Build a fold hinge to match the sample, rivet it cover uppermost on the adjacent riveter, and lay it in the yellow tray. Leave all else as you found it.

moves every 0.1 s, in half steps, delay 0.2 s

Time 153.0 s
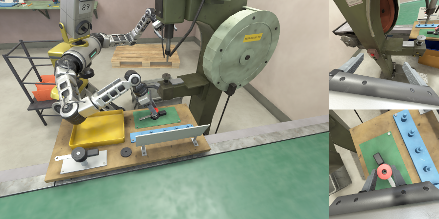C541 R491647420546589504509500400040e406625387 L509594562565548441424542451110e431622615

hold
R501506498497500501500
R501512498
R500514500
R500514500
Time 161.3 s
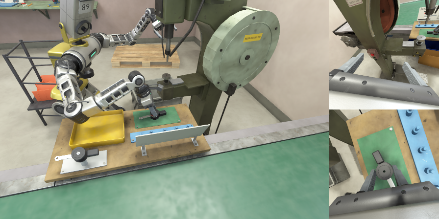C541 R491650420538592505515500401046e409626389 L509594563565547441424542451110e431622615

R500516500
R500504500501500504514
R500500500
hold
hold
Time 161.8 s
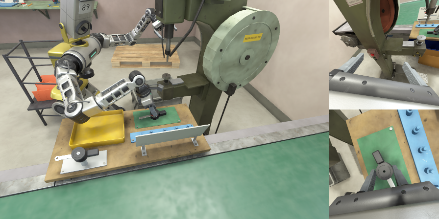C541 R491650420536593506515500401055e410626389 L509594563565548441424542451110e431623615

hold
R500500500502496494500
R500502500505492485500
R501504498506488477500
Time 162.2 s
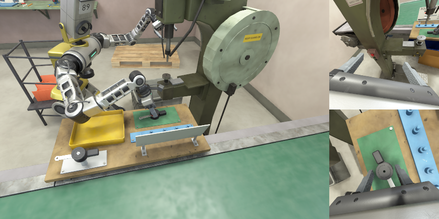C541 R491650420536593506515500401060e410626390 L509594562565548441424542451110e431622615

R500506500508486471500
R499504502511486470500
R502502501511484470500
R502502501510484467500
